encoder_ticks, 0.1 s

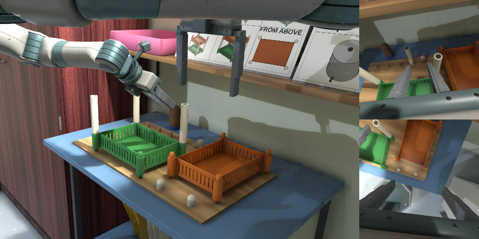R joints 92 66 -82 126 -86 96 -117, 483 -342 1095, 5 0 -100, -5 -100 0, 128. L joints 64 9 -87 106 15 -89 82, 654 -107 965, 75 -15 -64, -20 -98 0, 45. Torso joints 782. Base. Camera -186 -693 1275, 80 50 -34, 55 -84 4
3090,2794,1120,3484,1067,3144,721,128,2780,2146,1056,3252,2221,1035,2980,45,782,0,0,2048

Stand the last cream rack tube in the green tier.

3090,2795,1120,3483,1067,3144,720,128,2779,2166,1055,3157,2218,1145,2955,45,781,0,0,2048
